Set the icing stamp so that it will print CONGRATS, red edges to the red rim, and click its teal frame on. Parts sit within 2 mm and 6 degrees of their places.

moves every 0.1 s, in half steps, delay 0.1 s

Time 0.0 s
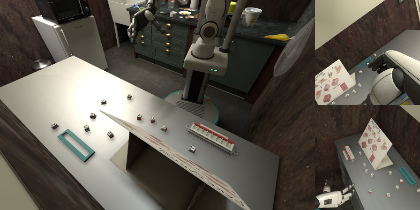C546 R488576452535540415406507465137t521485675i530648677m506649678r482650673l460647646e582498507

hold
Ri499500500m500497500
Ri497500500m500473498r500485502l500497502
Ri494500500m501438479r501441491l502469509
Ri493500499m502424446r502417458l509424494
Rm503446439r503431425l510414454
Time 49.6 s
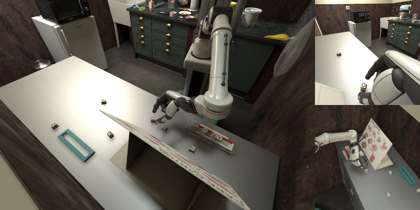C546 R500633358440580492480495598025t522534677i522599678m509562605r486557594l470555584e568551427

hold
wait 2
R487514513t500503500i500497500
R476528521t500505500i500495500
R478532517499500497500i500495500
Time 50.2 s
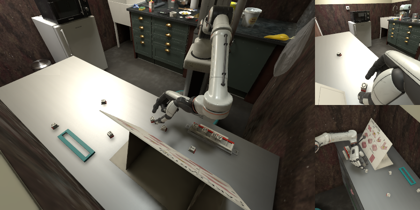C546 R499634359440579492480495598024t522535677i522599678m509562605r486557594l470555584e567551427

R488526512t500504500i500495500
R496518507t500504500i500495500
R501512503i500495500
R501504503t500504500i500494500
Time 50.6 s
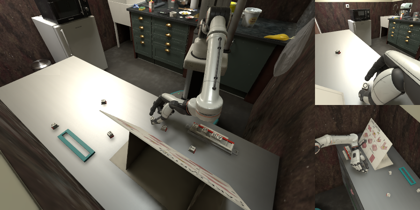C546 R495640361441580492480496598015t522541677i522592678m509562605r486557594l470555584e565552427

Rt499504500i500494500
Rt499504500i500494500
Rt500504500i501494500
Rt500504500i501494500
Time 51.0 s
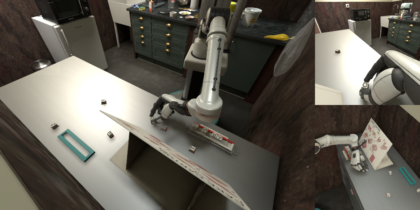C546 R496641362441580492480496598007t521545677i522585679m509562605r486557594l470555584e565552427

Rt501504499i501494498m500500499r500500499
Rt501510497i501490496m500500496r500500496l500501497
R499488502t501515495i502486494m500499495l501501496
R499474502500498500500m500500495r500500496
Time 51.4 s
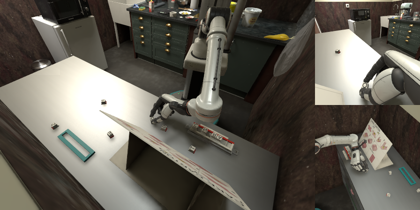C546 R496641362441580492480496598005t521546677i523583678m509562604r486557592l470556584e565552427

R501450503502490492500t501516495i502485495m500500495r500500496l501501496
R501430503503480483500m500500496r500500496
R499412502507468474500m500500496r500501496l500501497
R502410501512456468500t502515496m500500496r500501496l500501497
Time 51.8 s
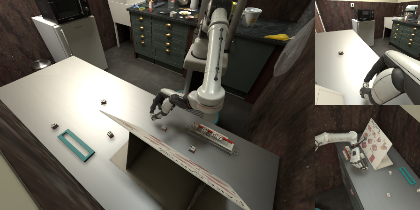C546 R496631361446584488472496596004t521547676i522583678m509562598r486557587l470557578e566543431

R507418500514450469500
R511432497516450473500m500500496r499501496l500501497
R515440495517446475500
R519450492517444480500m500501496r499501497l500501497
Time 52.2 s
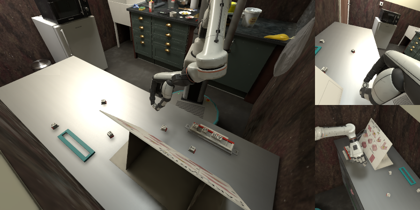C546 R499614361473595483439497579004t521547676i522582678m510562594r486558583l469558575e567527443

R521456492515442486500r500502498
R524460491512440491500
R527464493508440495500
R530466492505438499500
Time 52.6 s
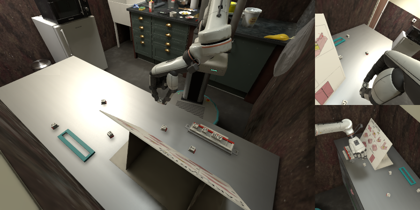C546 R505605358492599487410499545005t521547676i522582678m510563590r486560580l469559572e569518452

R533472492500436500500
R535476493493438500500
R535480496484440500500
R535484496480440498500
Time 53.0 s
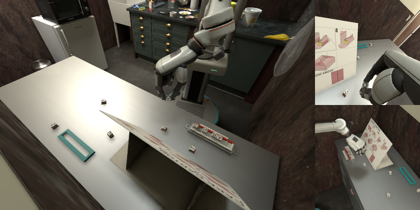C546 R512600356499599486400499498005t521547676i522582678m510563590r486560579l469559572e573509466

R533490496478444494500
R531494495477450491500
R524496498477462491500
R517496499482472491500
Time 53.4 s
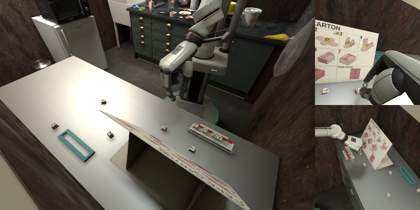C546 R520598354511596474410498457005t521547676i522582678m510563590r486560579l469559572e574503480

R512498500486478492500
R512500500487482490500
R512502500489484491500
R510502499491486492500
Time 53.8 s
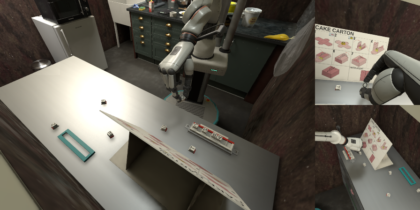C546 R524597353521592467419497441005t521547676i522582678m510563590r486560579l469559572e574502484

R510502499491486492500
R513502498489486491500
R512502500489486491500
R513504498490484489500
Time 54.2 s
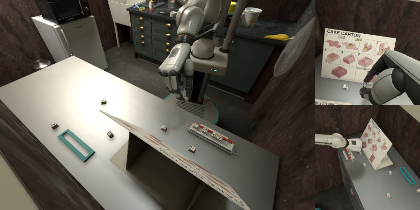C546 R527597352530588463426497433005t521547676i522582678m510563590r486560579l469559572e572502484

R519508495488482488500
R526510492487480487500
R539522489488482488500
R562548481492490493500
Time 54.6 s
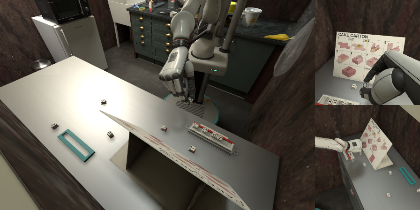C546 R532599351541582461435496424005t521547676i522582678m510563590r486560579l469559572e570503482

R576572478
R563588484
R536586491
R515572498
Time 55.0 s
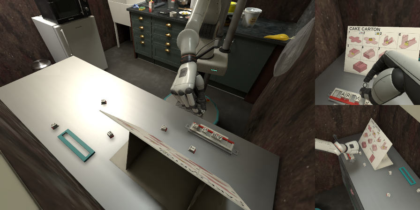C546 R545613346545580461439496421005t521547676i522582678m510563590r486560579l469559572e569506475

R504548500498500499500
R502532504
R501522503
R499512502
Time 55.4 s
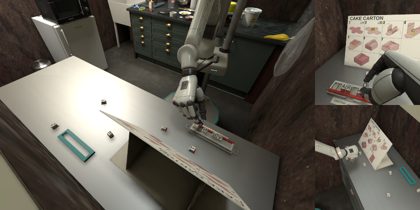C546 R547625346546580461439496421005t521547676i522582678m510563590r486560579l469559572e566509468

R501508503
R501504503
R501502503
hold
